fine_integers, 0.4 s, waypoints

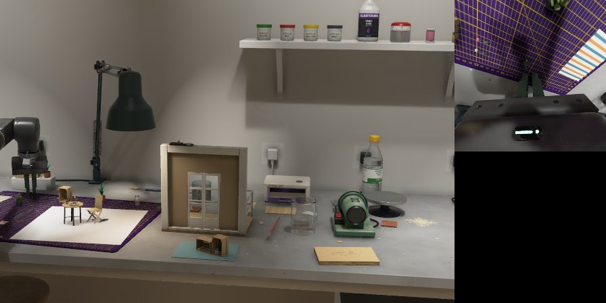R 815 208 19, 19 11 -98, -50 86 0, 8. Base. Camera -1122 -943 624, 95 23 -21, 24 -97 1
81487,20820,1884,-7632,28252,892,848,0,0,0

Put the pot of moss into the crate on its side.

80364,19708,5400,-7364,28201,842,870,-1,11,0
